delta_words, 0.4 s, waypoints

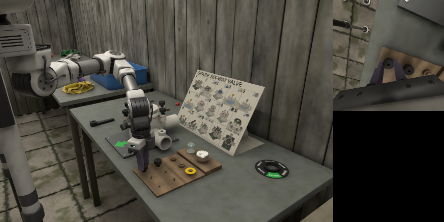R -100 513 783, 0 100 0, 42 -1 91, 27. Base. Camera 1310, -1 37 93, 100 3 0

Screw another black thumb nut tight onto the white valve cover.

R up 15 away 2 close 11 B500500500
